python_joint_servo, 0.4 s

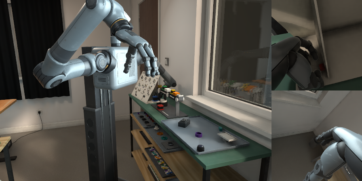R joints -1 81 41 103 -102 95 -165, 456 -442 445, 0 0 -100, 98 -18 0, 96, tips 17 -13 122, 29 106 123, 6 107 125, -18 107 121. L joints -28 87 -26 64 106 -82 -154, 8 731 25, -32 28 -90, 52 85 8, 13, tips 17 -26 108, 26 -66 109, 6 -44 75, -13 -40 67. Torso joints 729. Base. Camera 759 -990 515, -49 84 -21, 87 50 -2
right.servo_j([-0.014, 1.416, 0.709, 1.795, -1.782, 1.657, -2.884])
right.gripper.move(0.096)
right.move_thumb(0.017, -0.013, 0.122)
right.move_index(0.029, 0.106, 0.123)
right.move_middle(0.006, 0.107, 0.125)
right.move_ring(-0.018, 0.107, 0.121)
left.servo_j([-0.493, 1.519, -0.458, 1.115, 1.846, -1.425, -2.680])
left.gripper.move(0.013)
left.move_thumb(0.017, -0.026, 0.108)
left.move_index(0.026, -0.066, 0.109)
left.move_middle(0.006, -0.044, 0.075)
left.move_ring(-0.013, -0.040, 0.067)
torso.move(0.729)
base.move(0.000, 0.000, 0.000)

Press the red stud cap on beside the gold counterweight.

right.move_index(0.029, 0.106, 0.124)
left.servo_j([-0.396, 1.420, -0.492, 0.984, 1.770, -1.451, -2.720])
